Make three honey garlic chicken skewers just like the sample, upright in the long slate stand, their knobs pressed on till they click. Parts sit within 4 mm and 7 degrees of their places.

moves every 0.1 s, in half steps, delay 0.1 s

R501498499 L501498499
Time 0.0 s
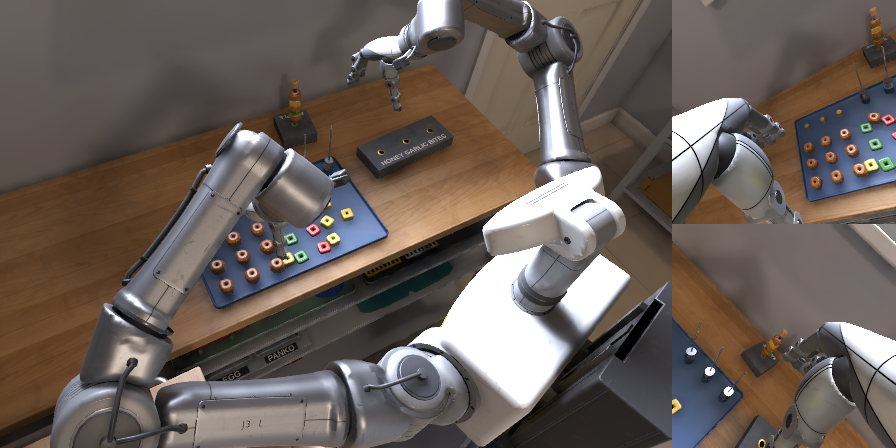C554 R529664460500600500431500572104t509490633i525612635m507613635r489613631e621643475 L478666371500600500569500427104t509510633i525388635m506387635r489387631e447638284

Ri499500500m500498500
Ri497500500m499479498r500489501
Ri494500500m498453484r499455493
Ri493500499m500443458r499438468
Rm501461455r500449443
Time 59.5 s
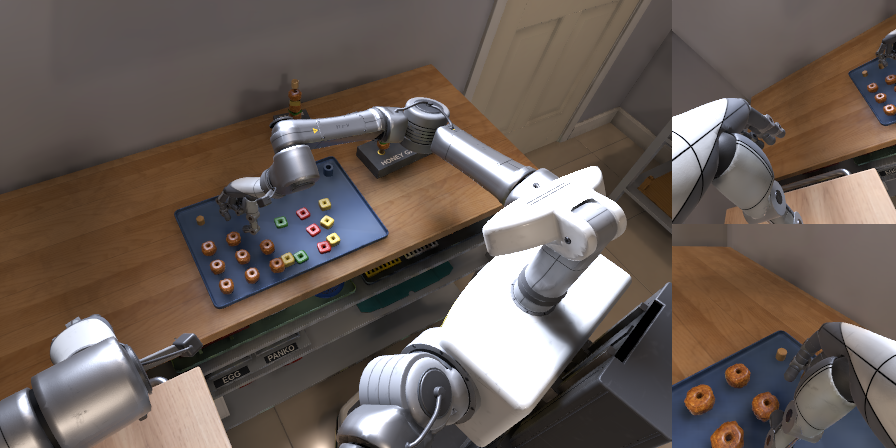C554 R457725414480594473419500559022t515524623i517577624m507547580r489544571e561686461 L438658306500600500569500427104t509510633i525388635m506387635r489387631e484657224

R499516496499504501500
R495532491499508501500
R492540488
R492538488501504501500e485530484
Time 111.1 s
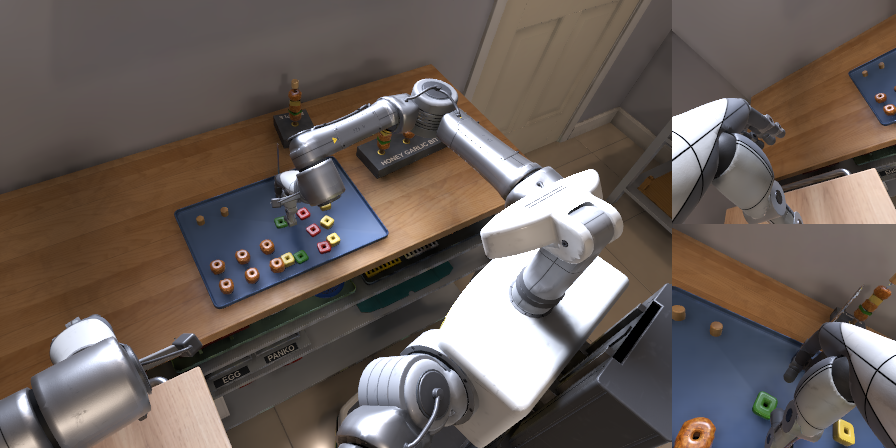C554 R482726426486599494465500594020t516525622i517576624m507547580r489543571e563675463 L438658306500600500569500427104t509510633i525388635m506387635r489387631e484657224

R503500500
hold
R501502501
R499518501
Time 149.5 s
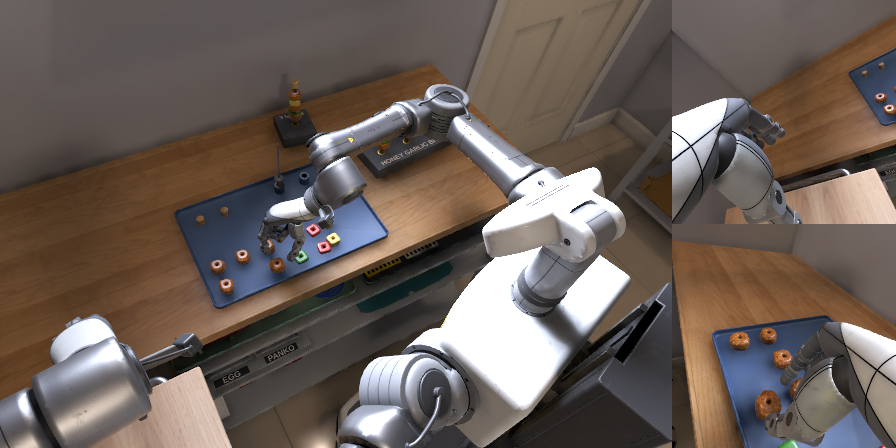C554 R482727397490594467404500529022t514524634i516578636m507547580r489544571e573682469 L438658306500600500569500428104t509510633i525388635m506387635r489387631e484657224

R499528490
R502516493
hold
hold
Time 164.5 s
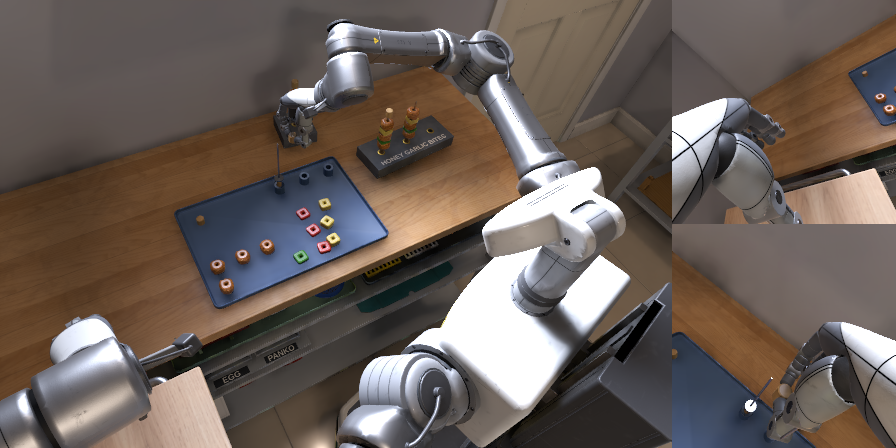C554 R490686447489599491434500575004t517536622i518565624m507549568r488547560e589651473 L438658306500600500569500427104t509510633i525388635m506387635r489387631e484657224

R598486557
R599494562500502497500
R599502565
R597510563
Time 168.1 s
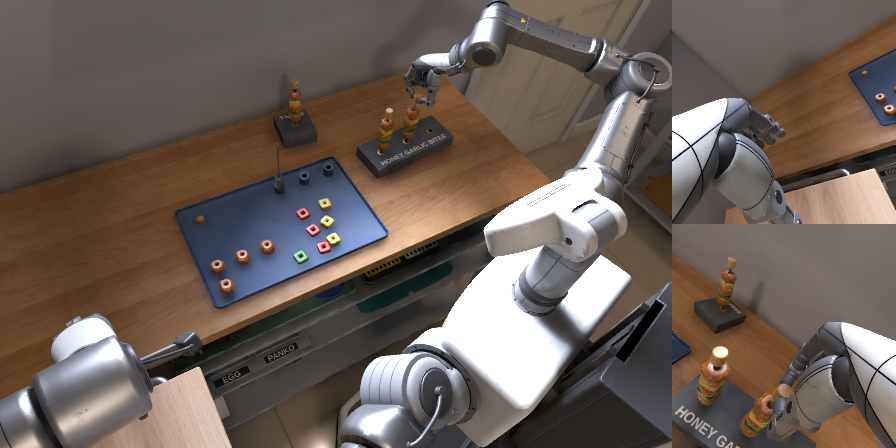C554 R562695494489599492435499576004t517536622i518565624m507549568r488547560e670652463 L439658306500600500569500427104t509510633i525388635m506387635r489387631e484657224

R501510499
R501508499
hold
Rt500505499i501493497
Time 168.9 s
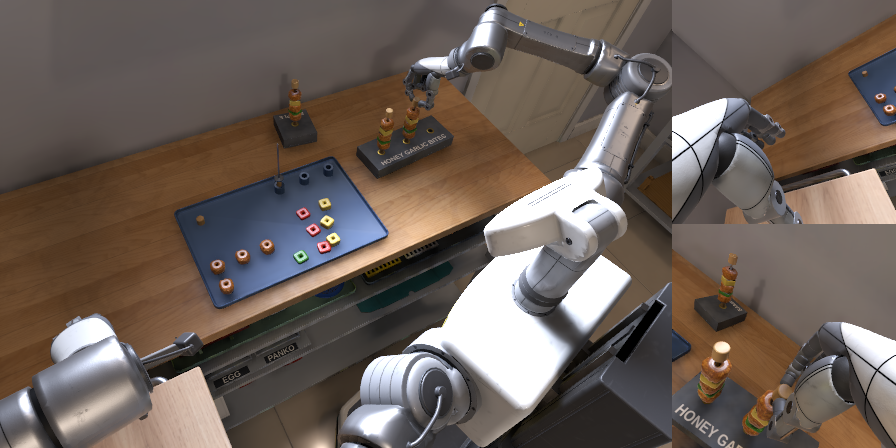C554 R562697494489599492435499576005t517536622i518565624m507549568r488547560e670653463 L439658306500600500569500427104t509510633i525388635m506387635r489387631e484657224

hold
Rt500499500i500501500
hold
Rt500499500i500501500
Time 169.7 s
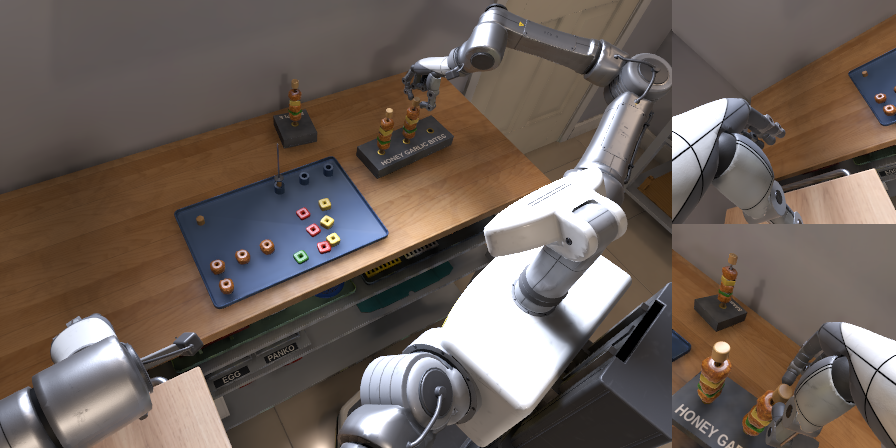C554 R562697494489599492435499576013t516530622i518571624m507548568r488547560e670653463 L439658306500600500569500427104t509510633i525388635m506387635r489387631e484657224

R501492499m500498508r501499506
R501480499m500500507r501499506
R501472499501500499500m500501505r500499505
R503472500r500499504
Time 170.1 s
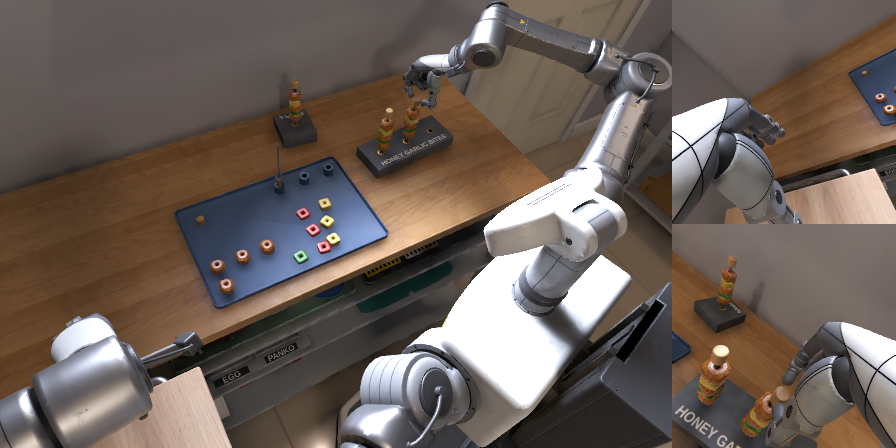C554 R562694494489599492435499576012t516530622i518571624m507547578r489544569e670653463 L439658306500600500569500427104t509510633i525388635m506387635r489387631e484657224

R503478500r500499502
R503490500500500497500m500500501
hold
hold
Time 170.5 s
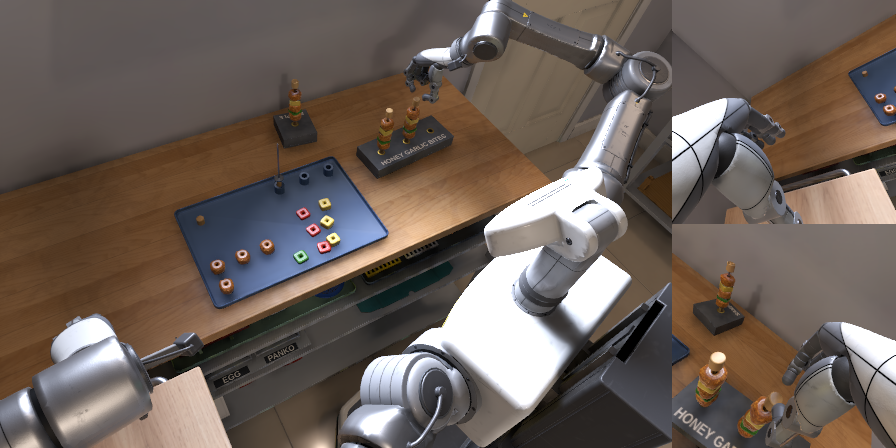C554 R562691494491599492435500576013t516530622i518571624m507547580r489543571e669652463 L439658306500600500569500428104t509510633i525388635m506387635r489387631e484657224

R501498499
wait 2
R501500499t500503500i500496500
Rt501505500i501495500
R501502499i501494500
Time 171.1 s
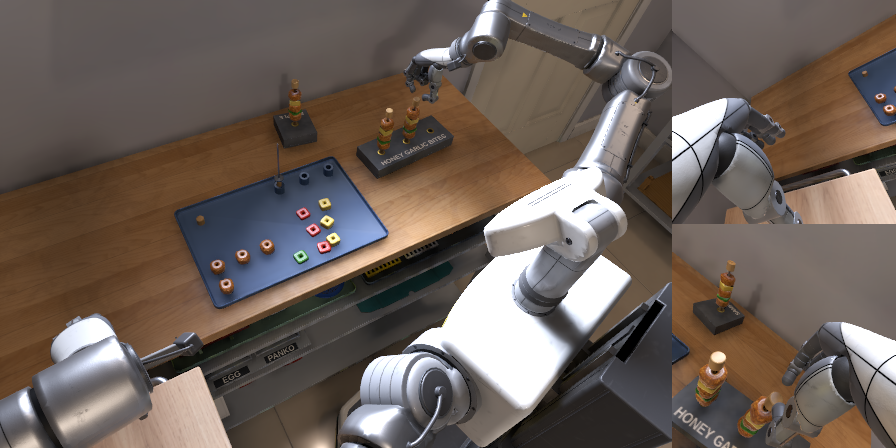C554 R562691494491599492435500576010t517532622i518569624m507547580r489543571e669652464 L439658306500600500569500427104t509510633i525388635m506387635r489387631e484657224

R501502499t501505500i501494500
R501502499t500504500i500494500
Rt500504500i500494499
R501502499t501504500i501494499
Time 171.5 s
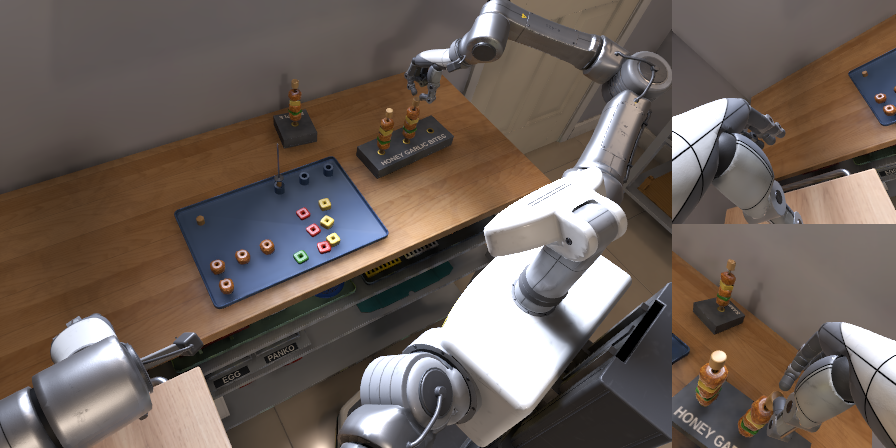C554 R562692494491599492435500576001t518537622i519562624m507547580r489543571e669652464 L439658306500600500569500427104t509510633i525388635m506387635r489387631e484657224

Rt501504500i501495500
R501502499t501504500i501496500
Rt501504500i500497500
R503502500t501504501
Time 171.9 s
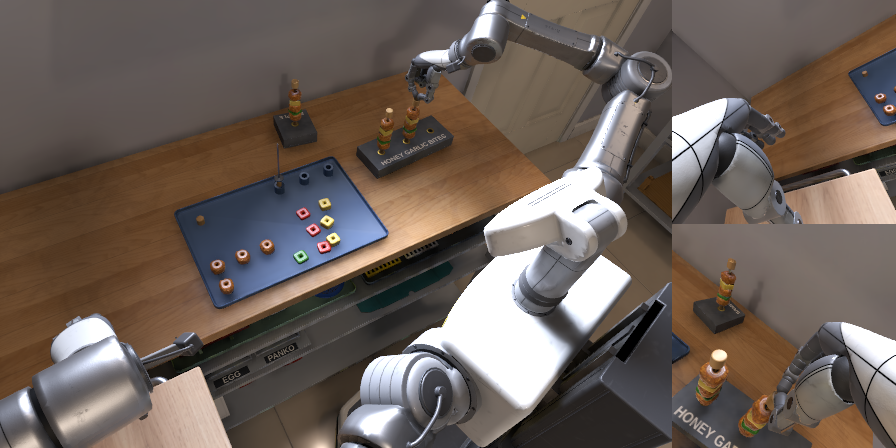C554 R562692494491599492435500576000t518542622i520557624m507547580r489543571e669652464 L439658306500600500569500427104t509510633i525388635m506387635r489387631e484657224

R504504499t500504499i500495498
R504508499m500500497r500500497
R503514500i501496498
R503520500t501510496i502491495m500500497r500500497
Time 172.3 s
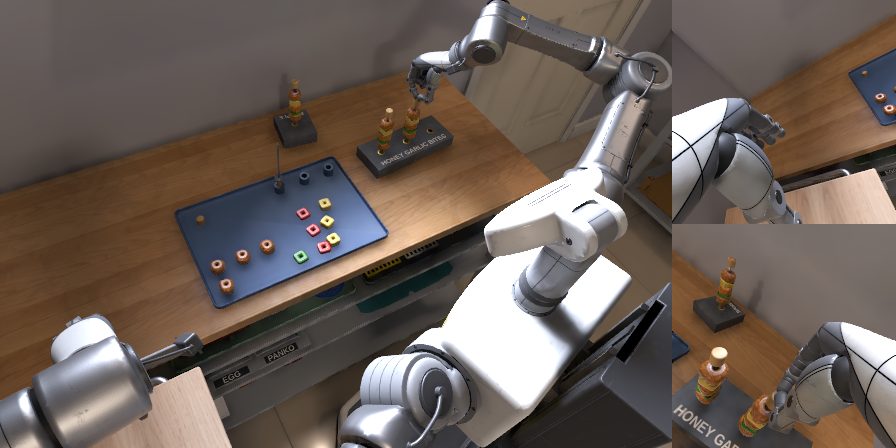C554 R562693494490599492435500576000t518543622i520555623m507547578r489543570e669653463 L439658306500600500569500427104t509510633i525388635m506387635r489387631e484657224

R504526502t503524489i505479486m500500497r500501497
R504526502t505534480i507470475m500500497r500500497
R504530502t505536478i507469473m500500497r500500497
R503528503t505535480i508470475m500500497r500501497
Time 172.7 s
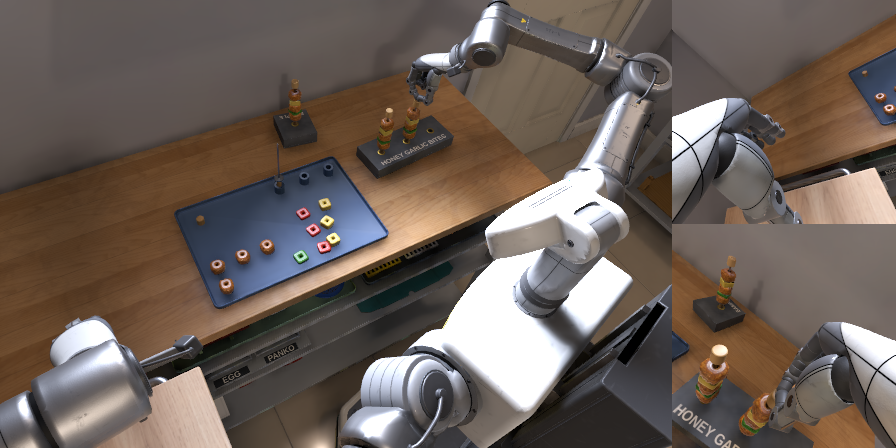C554 R563694494490599493435499576000t519545620i520553621m507547574r489544566e669653463 L439658305500600500569500427104t509510633i525388635m506387635r489387631e484657224

R503524503t505535481i507470476m500500497r500501497
R501512501t504534481m500500497r500501497
R500498500t504534481m500500497r500501498
R501496499t504534480i507470475m500501497r500501498
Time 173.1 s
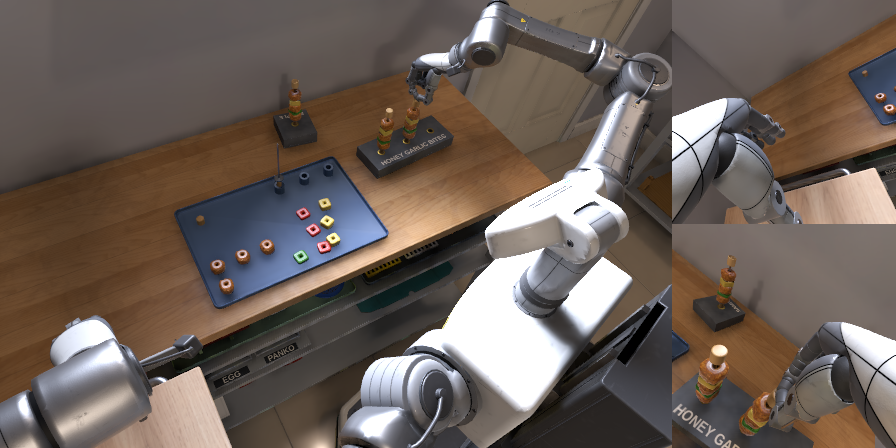C554 R562694494490599492435500576000t519545620i520554621m507547571r489545562e669653463 L439658306500600500569500428104t509510633i525388635m506387635r489387631e484657224

Rt505534479r500501499
Rt505534479
Rt505534479
Rt505534479i508469474
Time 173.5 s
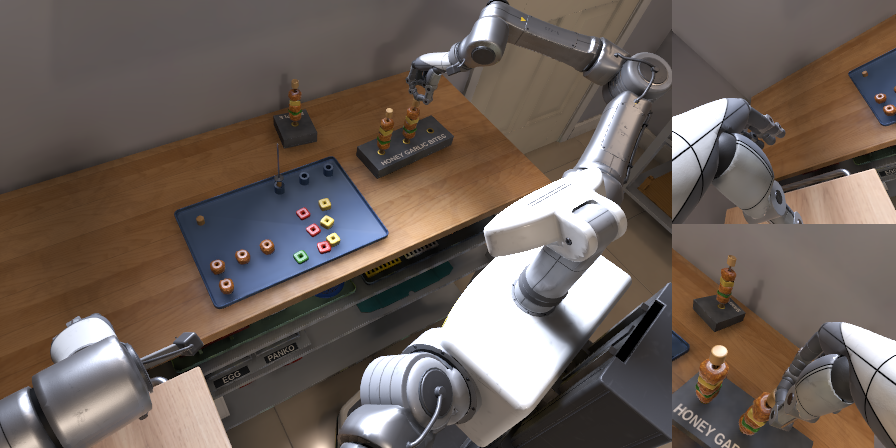C554 R563694494491599492435500576000t519546621i520554622m507548568r489546560e669653463 L439658306500600500569500427104t509510633i525388635m506387635r489387631e484657224

R500498500t504533480
R500490500t502522488i505479484m500500502r500499502
R501480499t499500498i500501497m500499508r500498506
R503474497t497483501i498518501m500499506r500497508
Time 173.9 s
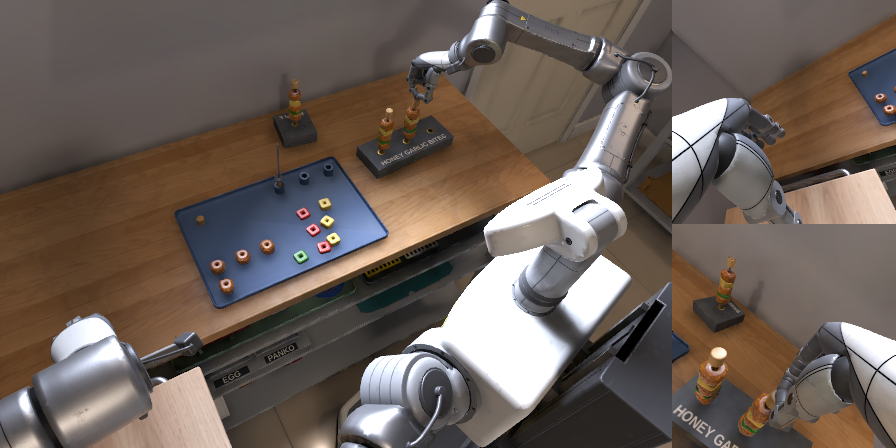C554 R562693494491599492435500576000t519545621i520554622m507548569r489545562e669653463 L439658306500600500569500427104t509510633i525388635m506387635r489387631e484657224

R500474497t497481502i498520502m499499508r500498507
R489472494i497516503m499500506r500500505
R474470486499502501500t499494501i499505501e474496516
R450476475498504504500
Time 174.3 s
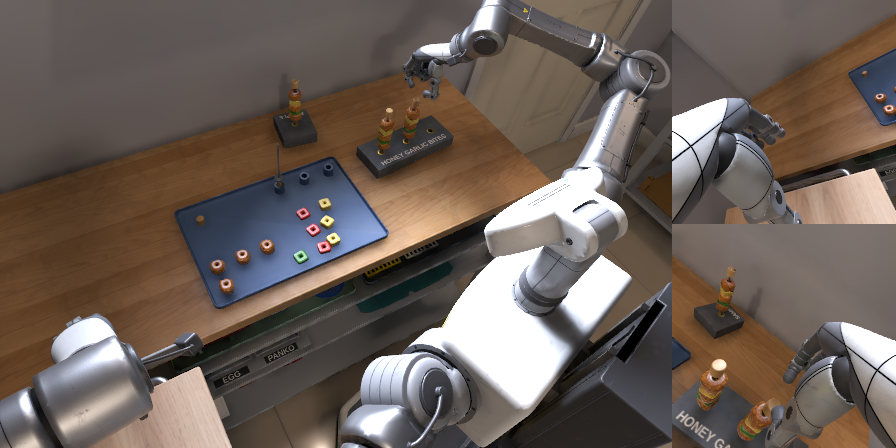C554 R561687493490599492436500576017t516527622i517575624m506547579r489543571e667652464 L439658306500600500569500428104t509510633i525388635m506387635r489387631e484657224

R427486464497504506500
R413502457495504507500
R410514457495504507500
R413526457495504507500
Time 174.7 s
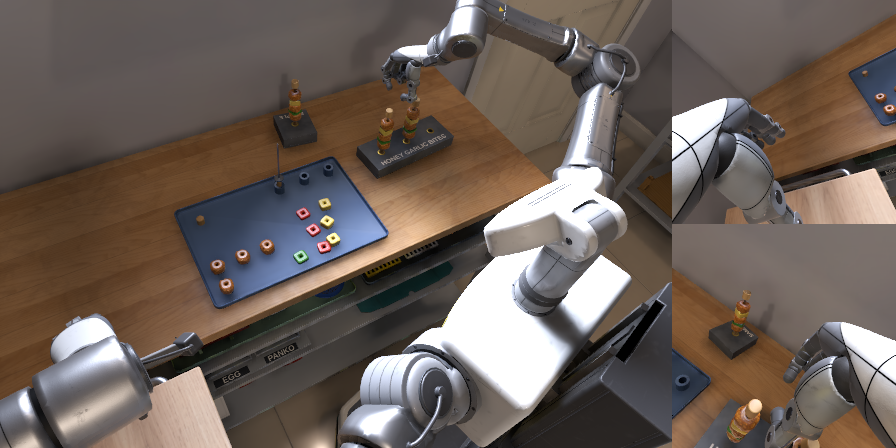C554 R544686485486598489438500578018t516527623i517575624m506547580r489544571e655654471 L438658306500600500569500428104t509510633i525388635m506387635r489387631e484657224

R416534457495504507500
R419542458497504506500
R421548461498504507500
R423552462497504508500
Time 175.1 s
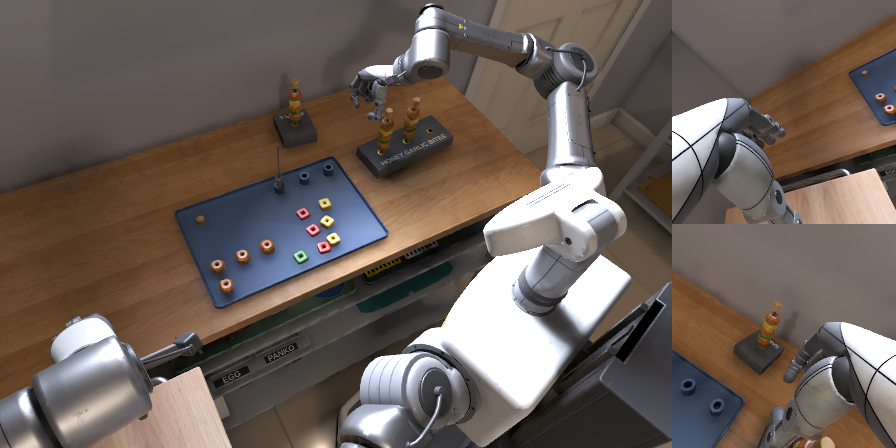C554 R525694476482597487440500580018t516526623i517575624m506547580r489544571e637659478 L439658306500600500569500428104t509510633i525388635m506387635r489387631e484657224

R424554464495504507500
R424556464497504506500e418528507
R427558464497504506500
R427556464498504507500
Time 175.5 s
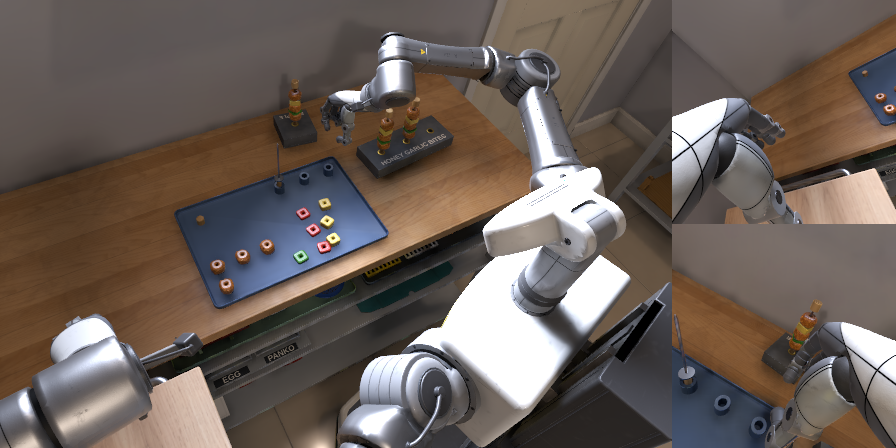C554 R508706468478596485443500582018t516526623i517575624m506547580r489544571e620665480 L439658306500600500569500428104t509510633i525388635m506387635r489387631e484657224

R428558465498504507500
R432556467497504506500
R438550470497504506500
R450540475497504506500
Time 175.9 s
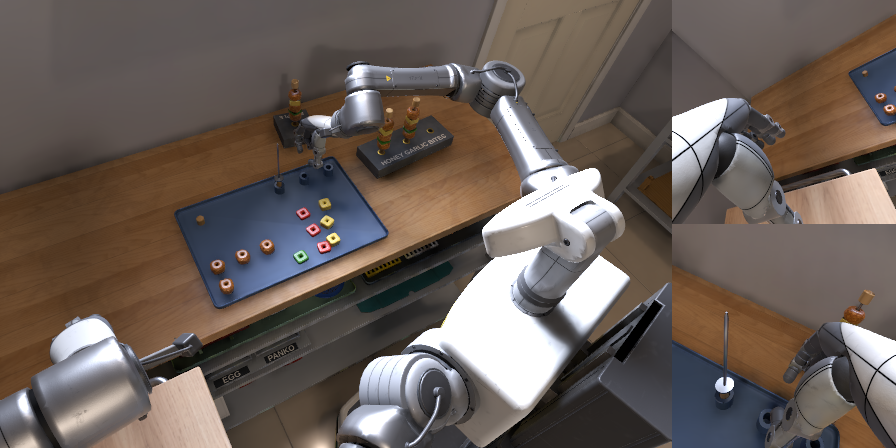C554 R492718460474595483445500584018t516526623i517575624m506547580r489544571e603673479 L438658306500600500569500428104t509510633i525388635m506387635r489387631e484657224

R464530481
R479518489
R490508495500500503500
R497502497
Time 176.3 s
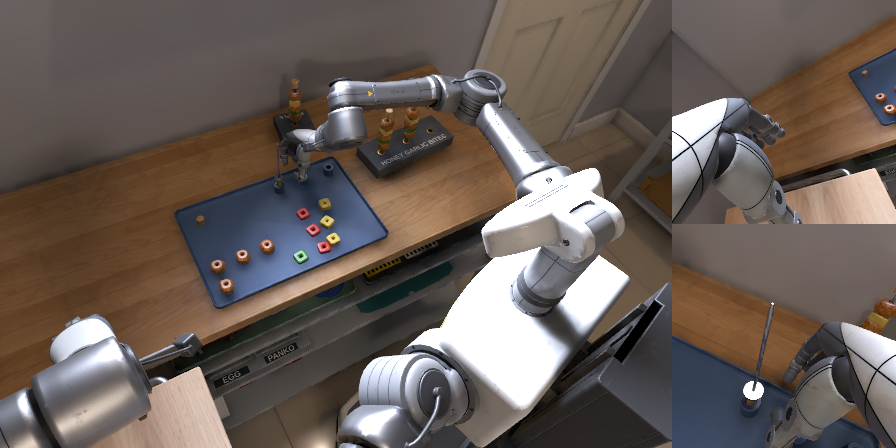C554 R484724457472594482446500584018t516526623i517575624m506547580r489544571e594678477 L438658306500600500569500427104t509510633i525388635m506387635r489387631e484657224

hold
hold
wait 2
R504498502
hold
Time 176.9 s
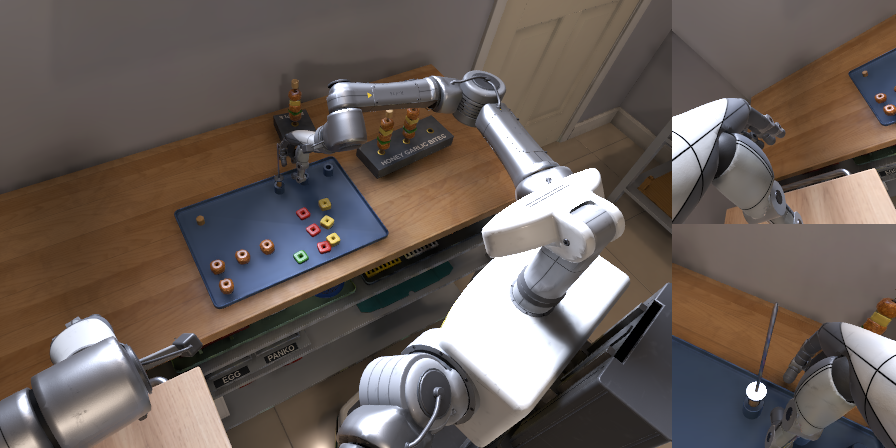C554 R484724456471594482446500584018t516526623i517575624m506547580r489544571e594678477 L438658306500600500569500428104t509510633i525388635m506387635r489387631e484657224

R504498502
hold
hold
hold
R495514494t501504500i501496500
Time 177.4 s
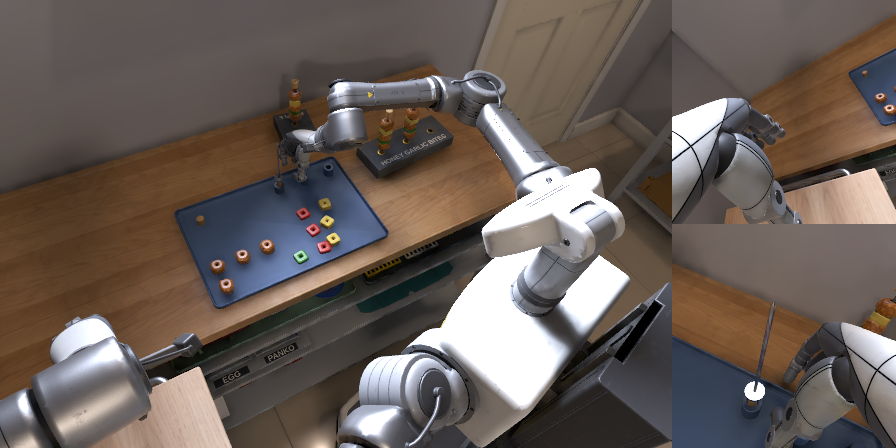C554 R484724457471594482446500584018t516526623i517575624m506547580r489544571e594678477 L438658306500600500569500427104t509510633i525388635m506387635r489387631e484657224

R487526485t501506500i501494500
R478526479t500501499i500499499
R476518479t501510497i501490496m500500499r500500499
R482508486t501502500i500498500m501500500r500499500
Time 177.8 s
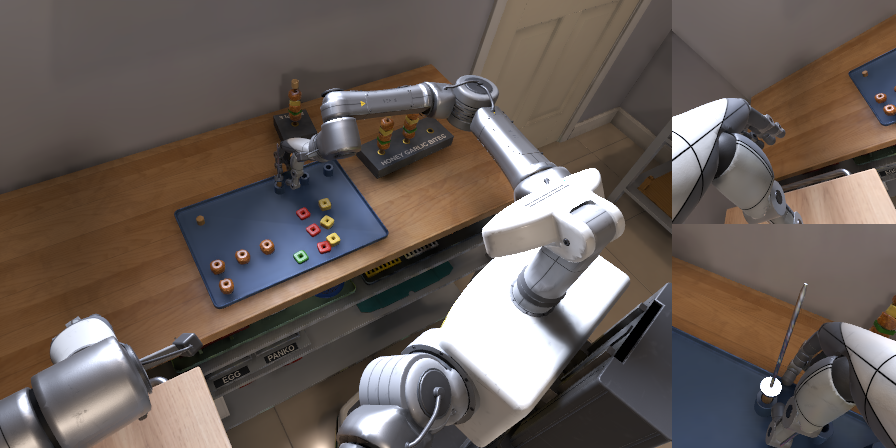C554 R480729454471594482446500584012t516530622i518571623m506547580r489544571e590681476 L438658306500600500569500428104t509510633i525388635m506387635r489387631e484657224

R492502491t500507499i501493498m500500499r500500499
R499498496t499497501i499503501m500500501r500500501
hold
R500498500i499503502
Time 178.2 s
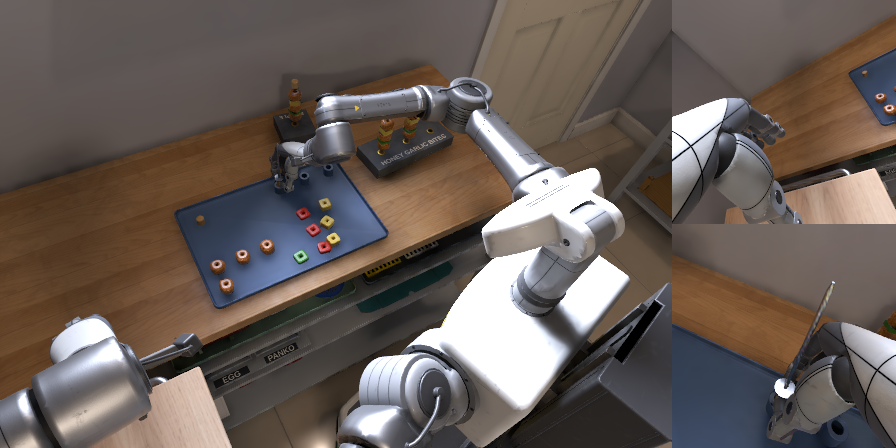C554 R478730452471594482446500584006t517535622i518567622m507547580r489543571e587682475 L439658306500600500569500427104t509510633i525388635m506387635r489387631e484657224

hold
Rt500501500i500499500
Rt501504500i501496500
Ri501495500
Rt501504500i501495500
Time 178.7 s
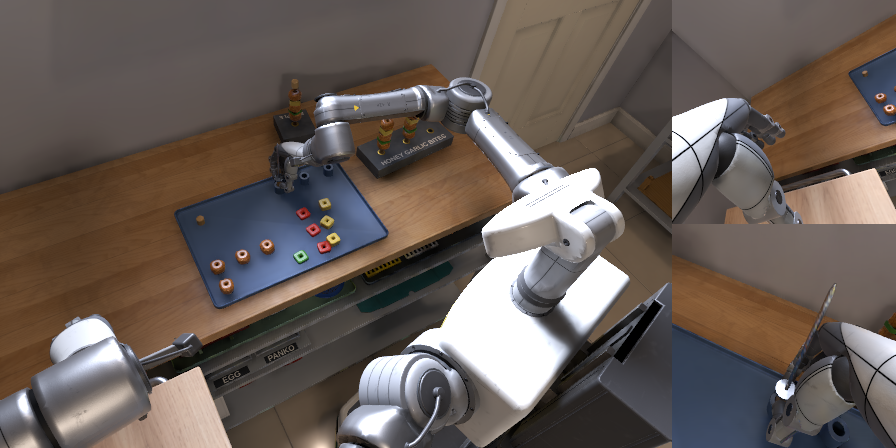C554 R478730452471594482446500584007t517534622i518568624m507547580r489543572e587682475 L438658306500600500569500427104t509510633i525388635m506387635r489387631e484657224

Rt500504500i500495500
Rt501504500i500495500
Rt500501500i500498499
Rt500504498i501495497m500500498r500500498
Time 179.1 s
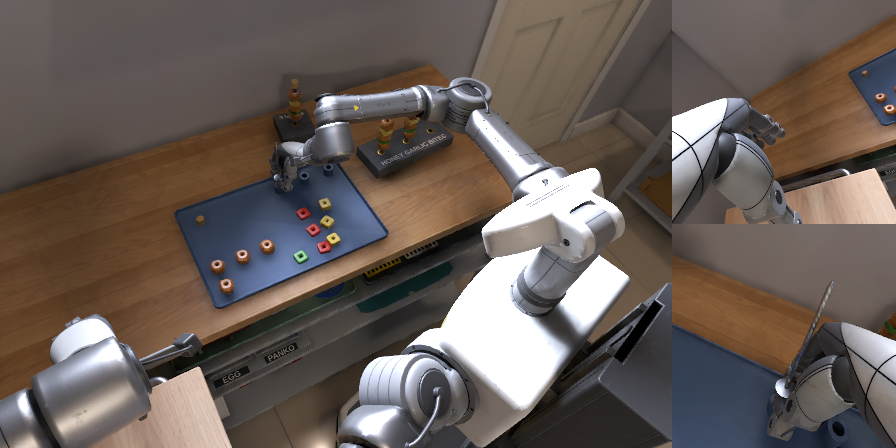C554 R478730452471594482446500584001t518538622i519563625m507547580r489543572e587682475 L438658306500600500569500427104t509510633i525388635m506387635r489387631e484657224

Rt501508497i502492495m500500496r500500497
Rt501509496i502491495r500500497
R504494499t500509497i501491496m500500497r500500497
R504478499t501509497m500500497r500500497
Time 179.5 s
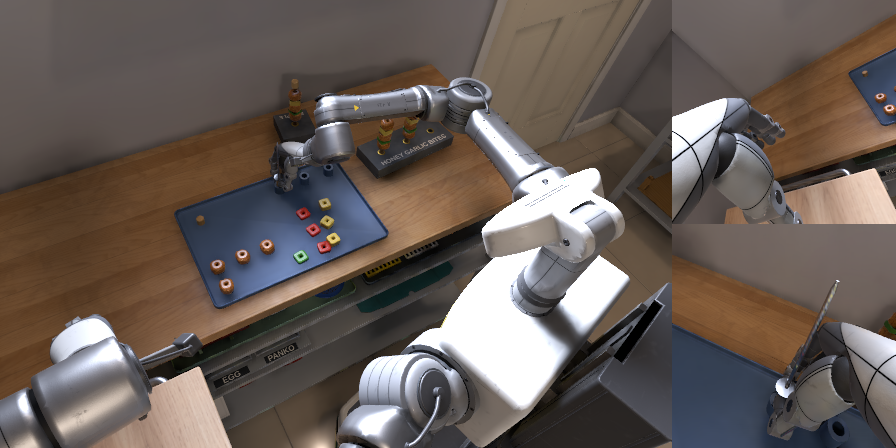C554 R478730452471594482446500584000t518539621i520562623m507547576r489544568e587682475 L438658306500600500569500427104t509510633i525388635m506387635r489387631e484657224

R504456502t500509497m500500497r500500497
R511442509t501509497m500500497r500500497
R520438522t501509497m500500497r500501497
R539450543t500509497m500500497r500501497
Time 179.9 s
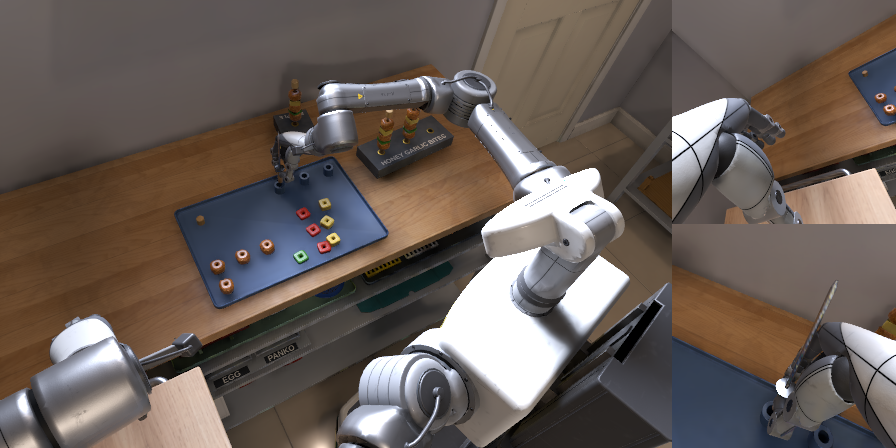C554 R479721453471594482446500584000t518539621i519561623m507547573r489544564e588677475 L438658306500600500569500427104t509510633i525388635m506387635r489387631e484657224

R556464562t500509497m500500497r500501497
R568476576t500509497m500501497r500501498
R572482580t500509497
R574484582t500509497m500501499r500502499
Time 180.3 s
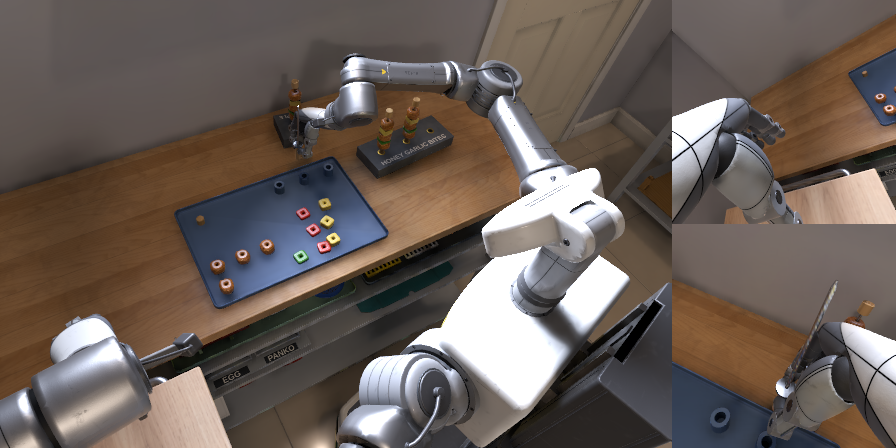C554 R491714467471594482446500584000t518539622i519561623m507548569r489545561e601673479 L439658306500600500569500427104t509510633i525388635m506387635r489387631e484657224

R574484582t500509497
R574486582t500509497
R574486582t500509497
R576486582t500509497
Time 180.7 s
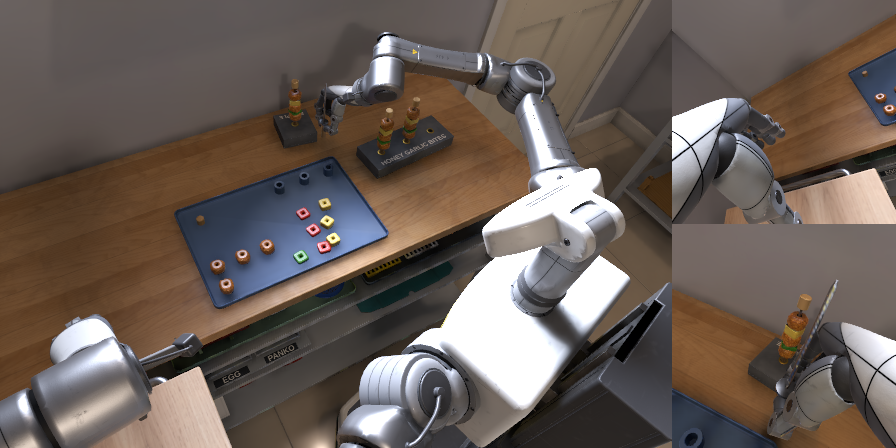C554 R506711485471594482446500584000t518539622i519561623m507548568r489547560e620671480 L438658306500600500569500427104t509510633i525388635m506387635r489387631e484657224

R579486579t500509497
R584490572t500509497
R587492564t500509497
R593496556500502500500t500509497
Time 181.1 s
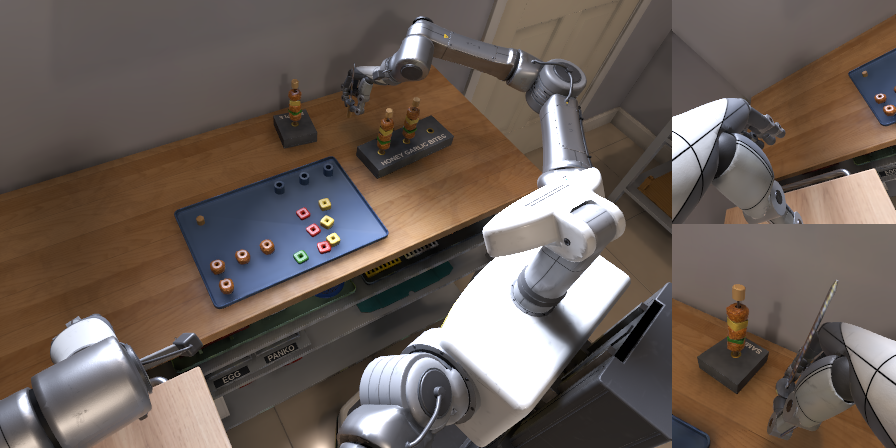C554 R523709502471594482446500584000t518539622i519561623m507548568r489547560e636670479 L439658306500600500569500427104t509510633i525388635m506387635r489387631e484657224

R600498545t500509497
R605502532t500509497
R608506521t500509497
R609510507t500509497
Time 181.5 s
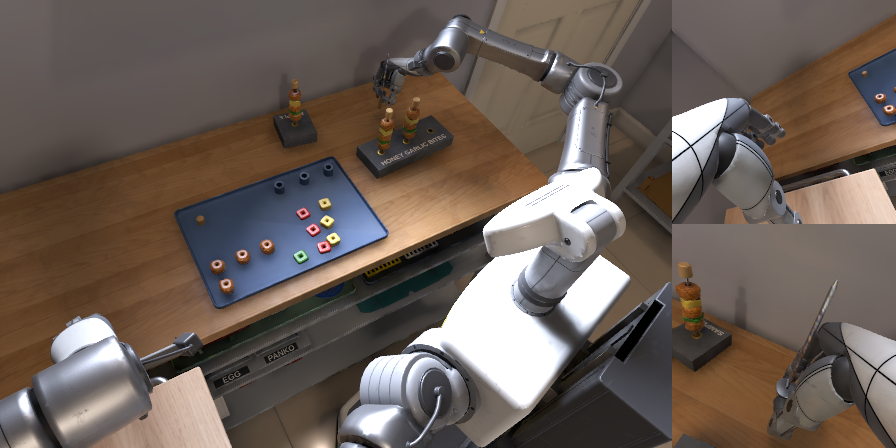C554 R545709511471594482447500585000t518539622i519561623m507548568r489547560e654667473 L439658306500600500569500427104t509510633i525388635m506387635r489387631e484657224

R609514496t500509497
R607518484t500509497
R602522476t500509497
R586526476t500509497
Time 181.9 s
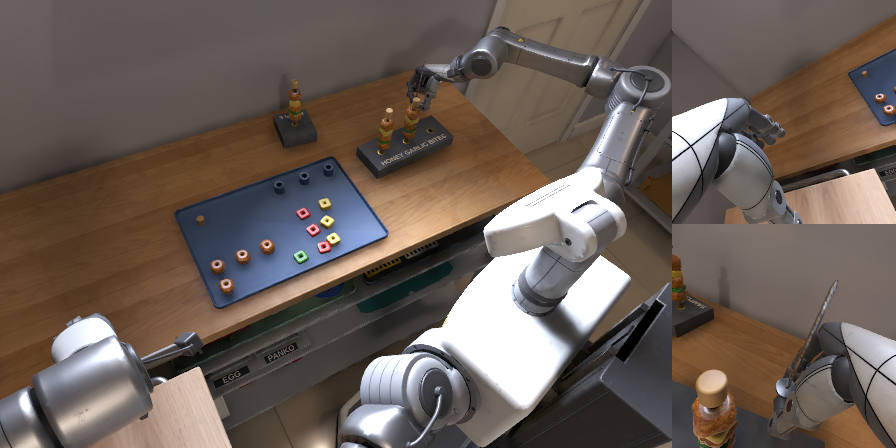C554 R568712510471594483447499585000t518539622i519561623m507548568r489547560e673660462 L439658306500600500569500427104t509510633i525388635m506387635r489387631e484657224

R566528481t500509497
R542526487t500509497
R523522493t500509497
R510516496t500509497
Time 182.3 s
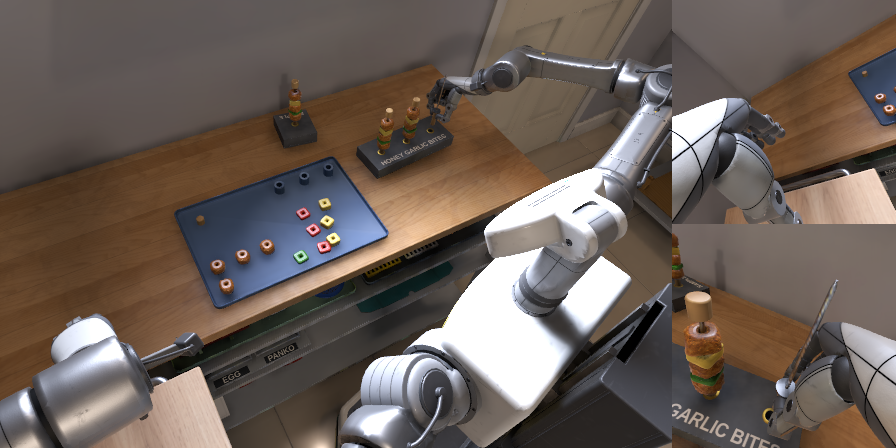C554 R580718506471594482447499585000t518539622i519561623m507548568r489547560e682651453 L439658306500600500569500428104t509510633i525388635m506387635r489387631e484657224

R501508499t500509497
Rt500509497
R501498499t500509497
Rt500509497
